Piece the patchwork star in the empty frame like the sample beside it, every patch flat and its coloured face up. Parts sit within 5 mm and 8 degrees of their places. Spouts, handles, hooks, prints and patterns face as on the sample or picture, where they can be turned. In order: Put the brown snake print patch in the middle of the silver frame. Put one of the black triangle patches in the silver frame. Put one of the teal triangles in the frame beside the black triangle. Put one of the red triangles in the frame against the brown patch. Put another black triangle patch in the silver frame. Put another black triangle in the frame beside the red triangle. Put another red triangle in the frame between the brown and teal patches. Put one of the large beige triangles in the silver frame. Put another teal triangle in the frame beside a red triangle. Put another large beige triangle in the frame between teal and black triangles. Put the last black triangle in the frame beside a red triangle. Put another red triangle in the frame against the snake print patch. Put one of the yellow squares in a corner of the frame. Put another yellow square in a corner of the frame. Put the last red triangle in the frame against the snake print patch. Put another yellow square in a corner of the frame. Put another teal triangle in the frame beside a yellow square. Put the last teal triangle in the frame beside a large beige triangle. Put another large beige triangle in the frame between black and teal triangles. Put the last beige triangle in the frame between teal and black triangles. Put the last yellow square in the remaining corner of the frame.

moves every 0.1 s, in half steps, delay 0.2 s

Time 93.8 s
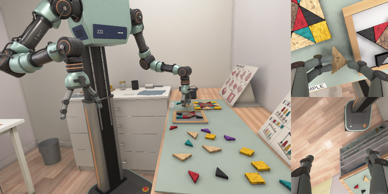C513 R434540404500600500565500576126t500425646i512574647m488574647e359490428 L562582523500600500448499415031t500525629i512478631m488477631e502505570

L495502445500468500500
L497504451500472500500
L497504464500478498500
L498504478500488498500
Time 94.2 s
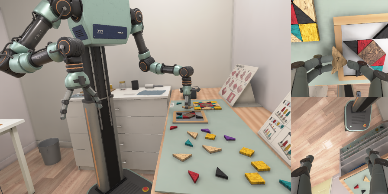C513 R434540404500600500565500576126t500425646i512574647m488574647e359490428 L561581510500600500470500405031t500525629i512478631m488477631e501508558

L499502492498496500500
L498502498498498500500
L500500502
hold
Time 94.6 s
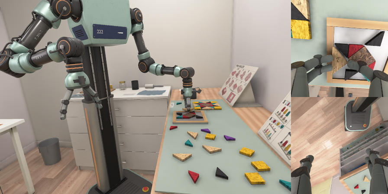C513 R434540404500600500565500576126t500425646i512574647m488574647e359490427 L561583503500600500483500401031t500525629i512478631m488477631e500509552

hold
hold
L500502502
L500506502
L500508502
